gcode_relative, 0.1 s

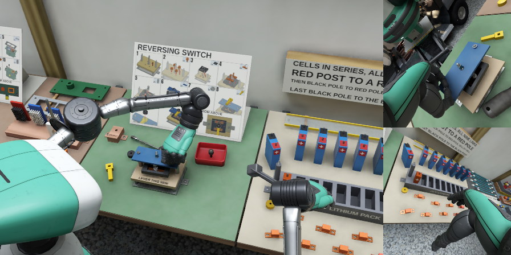R 535 -308 1069, 0 0 -100, 100 0 0, 96, tips 15 -12 123, 21 106 124, 4 106 125, -13 107 122, -28 104 102. L 529 123 947, 1 0 -100, 100 0 1, 0, tips 19 -37 106, 19 -55 108, 6 -45 63, -10 -42 56, -22 -42 51. Base. Camera -41 -550 1926, 50 52 -69, 68 -73 -5

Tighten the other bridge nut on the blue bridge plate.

T2 G91 G1 X0.0 Y0.6 Z-0.2 A0.0 B-0.1 C-2.1 S0.0
